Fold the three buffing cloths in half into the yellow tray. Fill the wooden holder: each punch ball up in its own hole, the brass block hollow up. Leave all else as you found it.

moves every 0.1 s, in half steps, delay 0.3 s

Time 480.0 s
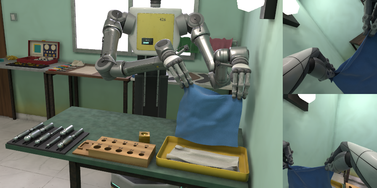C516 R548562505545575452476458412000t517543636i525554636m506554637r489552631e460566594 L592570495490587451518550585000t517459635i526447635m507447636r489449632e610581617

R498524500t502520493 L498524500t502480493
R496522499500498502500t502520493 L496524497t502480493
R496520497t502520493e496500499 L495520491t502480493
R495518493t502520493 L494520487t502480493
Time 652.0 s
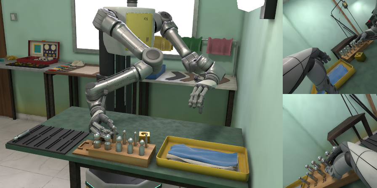C516 R476613498576532444440504420010t516537633i525563636m507563635r489547560e516554583 L563594527475587458544549575093t510504633i525394636m506394636r489393632e578566653

Ri500501500m500501500
Rt499496500i500505500m500505500
Rt499493500i500508500m500508500r500498505
Rt499494501i500507500r500497507
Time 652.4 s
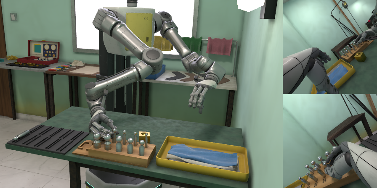C516 R475613498576532444440504420013t516535634i525564636m507565635r489547560e516554583 L563594527475587457544549575093t510504633i525394636m506394636r489393632e578566653

Rr500498508
Rr500499506
Rr500499504
hold
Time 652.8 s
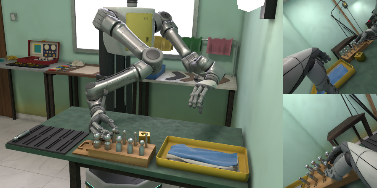C516 R476613498576532444440504420023t515531633i525570635m507571635r489546563e516554583 L563594527475587457544549575093t510504633i525394636m506394636r489393632e577566653

Rr500500501
Rr500500501
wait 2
R492492511e501494494
R483484518502500500500
R472476524504502501500
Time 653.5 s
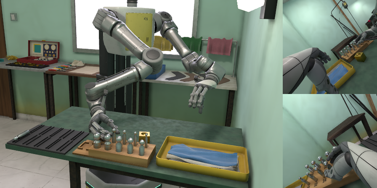C516 R475613498576532444440504420028t515528634i525572636m507573635r489543571e516554583 L563594527475587457544549575093t510504633i525394636m506394636r489393632e577566653

R462472529504502503500
R449472529508504503500
R436474527513508506500e489488478
R430476524521512507500e488476470
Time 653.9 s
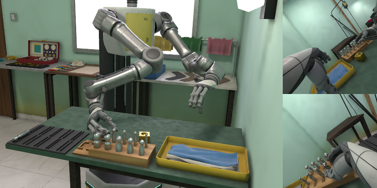C516 R472611501576533444439505421028t515528634i525572636m507573635r489543571e516552582 L563594527475587458544549575093t510504633i525394636m506394636r489393632e578566653

R430476523525514510500e490472470
R437478517529516510500e496466473
R445482517531518510500e499460476
R452482513531518510500e501456476
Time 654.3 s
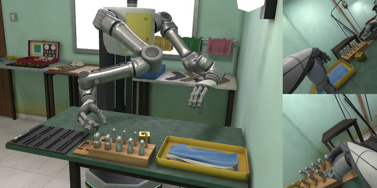C516 R460607506571541443435510425028t515528634i525572636m507573635r489543571e514550578 L563594527475587458544549575093t510504633i525394636m506394636r489393632e578566653

R458484512529518512500e503454478
R458486510531518512500e503454480
R460488511531518512500e501454482
R462488509531516512500
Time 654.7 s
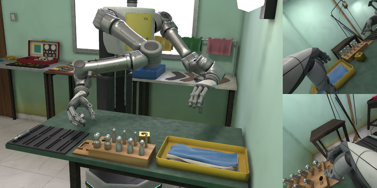C516 R448604509561557445425520437028t515528634i525572636m507573635r489543571e513543573 L563594527475587457544550575093t510504633i525394636m506394636r489393632e578566653

R462490509531516512500
R462490509531518512500
R462492509531518512500
R461492507531518512500
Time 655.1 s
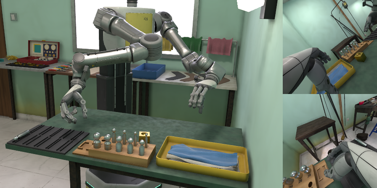C516 R439602512550572452416526451028t515528634i525572636m507573635r489543571e513534569 L563594527475587457544549575093t510504633i525394636m506394636r489393632e578566653

R457492506531518510500
R454494508531518512500
R453496507531516512500
R453496502531516512500
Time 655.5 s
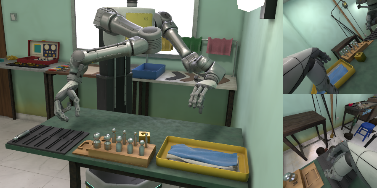C516 R431602514539584463409528468028t515528634i525572636m507573635r489543571e511526565 L563594527475587457544549575093t510504633i525394636m506394636r489393632e578566653

R454498498531518512500
R454500496531518512500
R454502494531518512500
R453502489529518512500
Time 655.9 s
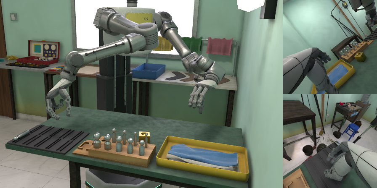C516 R421601516529593478405526486028t515528634i525572636m507573635r489543571e507522560 L563594527475587457544549575093t510504633i525394636m506394636r489393632e578566653

R453504489529516512500
R449504489529516510500
R447506491529518510500e434542479
R441508492529518512500e424540477
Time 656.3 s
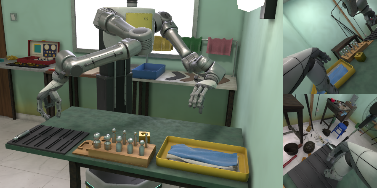C516 R411602514519598496402520503028t515528634i525572636m507573635r489543571e500529557 L563594527475587457544549575093t510504633i525394636m506394636r489393632e578566653

R436512493527516510500
R430514496521512509500
R427518500517510506500
R431524502512508504500
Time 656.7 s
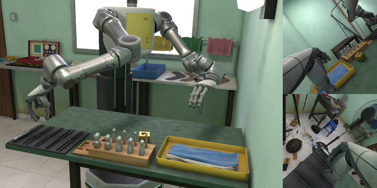C516 R400604513512598515402510519028t515528634i525572636m507573635r489543571e487537553 L563594527475587457544549575093t510504633i525394636m506394636r489393632e578566653

R441530506508506503500
R454538508
R469542508502500500500
R485542506500500500500e469522504
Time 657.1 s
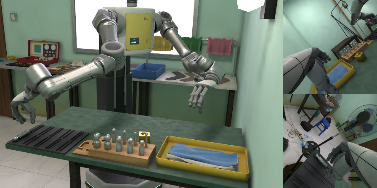C516 R385608512509596528404501528028t515528634i525572636m507573635r489543571e469544550 L563594527475587457544549575093t510504633i525394636m506394636r489393632e578566653

R495538505
R501534504
R502528502
R500522502
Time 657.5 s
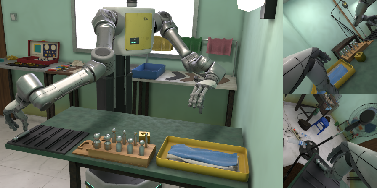C516 R378616513509595530404500529028t515528634i525572636m507573635r489543571e460550551 L563594527475587457544549575093t510504633i525394636m506394636r489393632e578566653

R500516502
R499508504
hold
Ri501501500
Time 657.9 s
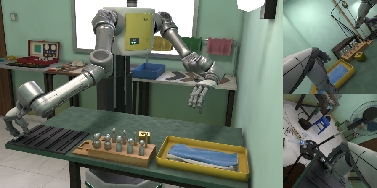C516 R378623513509595530404500529028t515528634i525572636m507573635r489543571e458553552 L563594527475587457544549575093t510504633i525394636m506394636r489393632e578567653

hold
Rt500502500i501498500m500499500
Rt501505500i500496500m500496500
Rt501505500i500495500
Rt501505500i500495500m500496500
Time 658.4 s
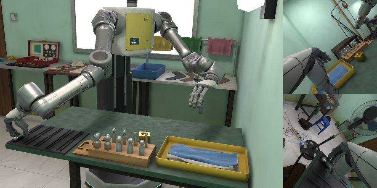C516 R378624513509595530404500529028t515528634i525572635m507573635r489543571e458554552 L563594527475587457544550575093t510504633i525394636m506394636r489393632e578567653

Rt501504500i500495500m500495500
Rt501504500i500495500
Rt501504500i500499500m499500500
Rt500501500i500498500m499499500
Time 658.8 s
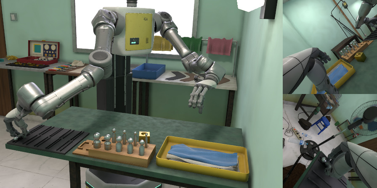C516 R378624513508595530404499529019t516534634i525569636m507569635r489543571e458554552 L563594527475587457544549575093t510504633i525394636m506394636r489393632e578566653

Rt501513496i499492497m499493497r500500499
Rt502525490i498485495m499486494r500500497
Rt504533484i497480492m499482491
Rt503532485i497482493m499483492r500500497
Rt503532485i497481493r500500497
Rt503531486r500500497
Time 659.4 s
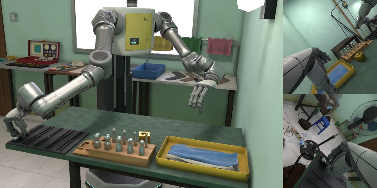C516 R378624513508595530404499529013t516537634i525567636m506567635r489543571e458554552 L563594527475587457544549575093t510504633i525394636m506394636r489393632e578566653

Rt503531485r500500497
Rt503531485r500501497
R504492503t503532485r500501497
R504480503t503531485r500501497
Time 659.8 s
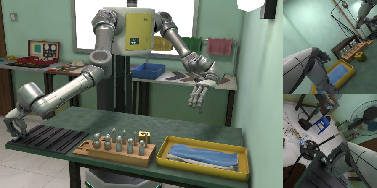C516 R378624513508595530404499529011t517539634i525566636m505566635r489543566e458554552 L563594527475587457544549575093t510504633i525394636m506394636r489393632e578566653

R502466502t502528487i497482493m500485493
R504456503t501522491i498486495m501489495r500501498
R510446501496498499500t501522491e524470489
R518444503494496497500t501526489i498485494m500487494r500502499e538464491
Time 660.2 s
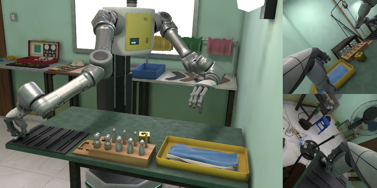C516 R378623513509595530404500529011t517538634i525566636m505566635r489544563e458553552 L563594527475587458544549575093t510504633i525394636m506394636r489393632e578567653

R530448504486492496500t502529488i497483494m499486494e556460492
R538456505481488493500t502532485i497482493m499484493
R546460506477484493500t502532485
R547466509475484492500t502532485
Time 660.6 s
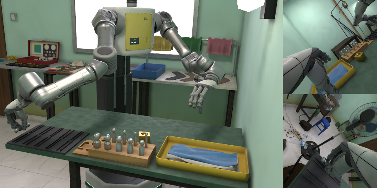C516 R380613513509596527404501528012t516538634i526565635m507566635r489546561e464547550 L563594527475587457544549575093t510504633i525394636m506394636r489393632e578566653

R547474509473484492500t502532486
R547478509473482490500t502532486
R548480507473482490500t502532486
R548482507473482490500t502532485
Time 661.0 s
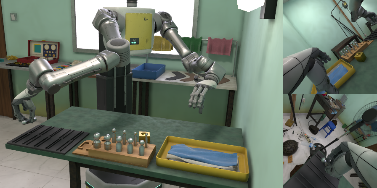C516 R387607513512598515402509518011t517538634i526565636m507566635r489547560e479539550 L563594527475587458544549575093t510504633i525394636m506394636r489393632e578566653

R546484506471484492500t502532485e540440506
R547486509471484490500t502532485e528438502
R548488507471482490500t502532485
R546490506473482490500t502532485
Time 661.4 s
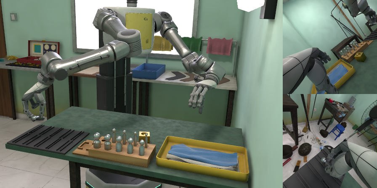C516 R399603513518598495402518501011t517538634i526565636m507566635r489547560e490528552 L563594527475587458544549575093t510504633i525394636m506394636r489393632e578566653

R546492504473482490500t502532485
R546494504473482490500t502532485
R546498502471482490500t501532486
R546498500471482490500t501532486
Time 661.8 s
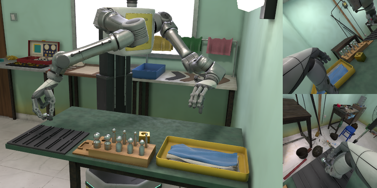C516 R409601513526594478404523485011t517538634i526565636m507566635r489547560e496517552 L563594527475587458544549575093t510504633i525394636m506394636r489393632e578567653

R544500502471482490500t501532485
R542500502471482490500t501532485
R540500502469482488500t501532485
R540500502469480488500t501532485
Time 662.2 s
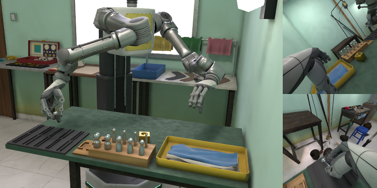C516 R419601512535586464408524468011t517538634i526565636m507566635r489547560e500517555 L563594527475587458544549575093t510504633i525394636m506394636r489393632e578567653

R540502502471480488500t501532485
R542502500471482488500t501532485
R545502498471482488500t501532486e507550519
R547504498471482490500t501532486e516566532
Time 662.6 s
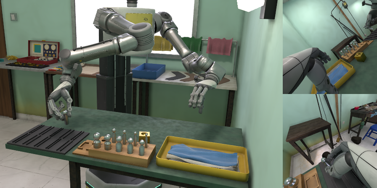C516 R428600511546575452415522452011t517538634i526565636m507566635r489547560e502524557 L563594527475587458544549575093t510504633i525394636m506394636r489393632e578567653

R551504497471480490500t501532485e519572539
R555504494469480488500t501532485
R558504490471482488500t501532485
R560504488473484488500t501532485
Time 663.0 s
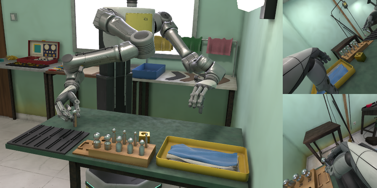C516 R437601510557562445423516438011t517538634i526565636m507566635r489547560e504534561 L563594527475587458544549575093t510504633i525394636m506394636r489393632e578566653

R564506487477486491500t501532486
R563506485481488491500t501532486
R559508486485490494500t501532485e518522529
R550512487487492494500t501532485e514522526
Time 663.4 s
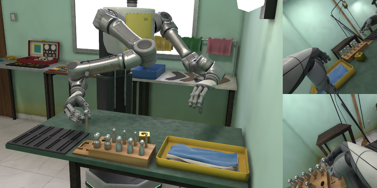C516 R449601507567546442433507426011t517538634i526565636m507566635r489547560e507542567 L563594527475587458544549575093t510504633i525394636m506394636r489393632e578567653

R542516490492494497500t501532485e509516519
R531516492494496497500t501532486e507508511
R519518497t501532486e503508506
R508518501t501532485e499508504
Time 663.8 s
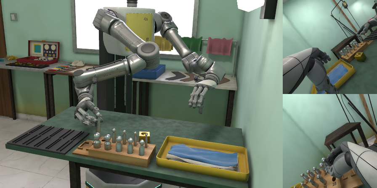C516 R461603503574537443439501421011t517538634i526565636m507566635r489547560e511546572 L563594527475587458544549575093t510504633i525394636m506394636r489393632e578567653

R504510503t501532485
Rt501532485
Rt501532486
Rt501532486
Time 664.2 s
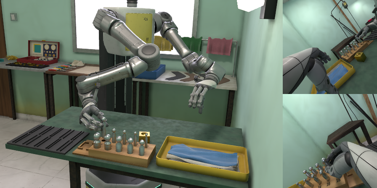C516 R466607502575534444440500420011t516538634i526565636m507566635r489547560e512548574 L563594527475587458544549575093t510504633i525394636m506394636r489393632e578567653

Rt501532486
Rt501532485
Rt501532485
Rt501532485
Rt501532486
Rt501532486
R498498502t501532486
R498500502t500532485
R498502502500500498500t500532485
R497504504502500498500t500532486
R497504504t500532486
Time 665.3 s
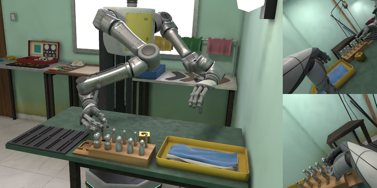C516 R466608502575534444440500420011t516538634i526565636m507565635r489547560e512548574 L563594527475587457544549575093t510504633i525394636m506394636r489393632e578566653

R500504502t500532486
R502506502t500532485
R502506502t500532485
R499506504t500532486
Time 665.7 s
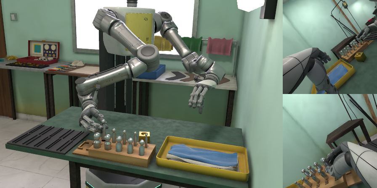C516 R465609502575534444440501420011t516538634i526565635m507565635r489547560e511549574 L563594527475587458544549575093t510504633i525394636m506394636r489393632e578566653

R499506504t500532486
R499508504t500532486
R500508502t500532485
R500508502t500532485
